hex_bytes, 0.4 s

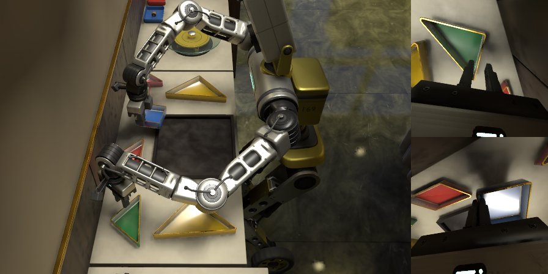R -227 990 985, -1 100 0, 18 0 98, 2. L -256 1016 669, 0 100 0, -77 0 64, 24. Base. Camera 1085, 0 74 68, 100 0 0

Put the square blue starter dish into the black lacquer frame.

4C68EE80180380BBAFFFF800800800800800800C84800800800
